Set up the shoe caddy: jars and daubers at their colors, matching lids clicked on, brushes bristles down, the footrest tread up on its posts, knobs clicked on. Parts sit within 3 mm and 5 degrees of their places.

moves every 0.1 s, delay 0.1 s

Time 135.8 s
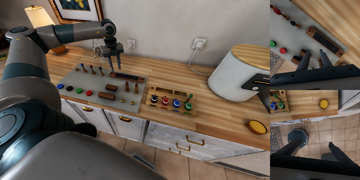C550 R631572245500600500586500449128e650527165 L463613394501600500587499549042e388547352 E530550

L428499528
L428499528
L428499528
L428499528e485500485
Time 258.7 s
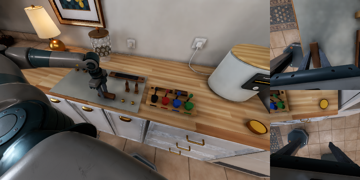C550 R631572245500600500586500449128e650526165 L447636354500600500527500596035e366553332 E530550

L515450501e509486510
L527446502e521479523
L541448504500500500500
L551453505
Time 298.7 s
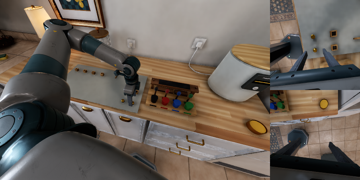C550 R630572245500600500586500449128e650527165 L495635341500600500527500596067e417544366 E530550

L501518499
L500522499
L499521500
L499517500e504507502
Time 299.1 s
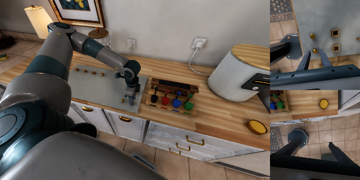C550 R630572245500600500586500449128e650527165 L495641341500600500527500596040e418547367 E530550

Re501500502 Le505503501
hold
L499502499
hold
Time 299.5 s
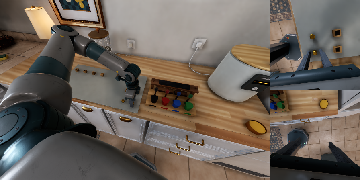C550 R630573245500600500586500449128e650527165 L495645341500600500527500596040e420549367 E530550

hold
hold
L499499499501500500460
hold
hold
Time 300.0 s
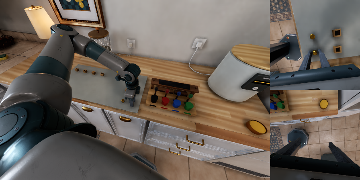C550 R630573245500600500586500449128e650527165 L495645341500600500527500596020e420549367 E530550

hold
L499495500
L499488500
L499475500
L499460499
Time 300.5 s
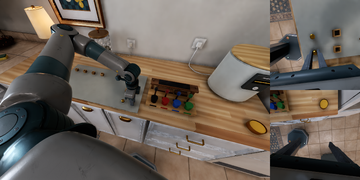C550 R630573245500600500586500449128e650527165 L495643341500600501527499596020e419547367 E530550

L500449499
L503442500e496466496
L512446500e509465498
L526455503
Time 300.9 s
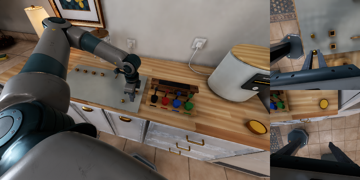C550 R630573245500600500586500449128e650527165 L496630341500600501527499596020e417541366 E530550

L542466504
L557474507
L567480508
L572485508e570488507
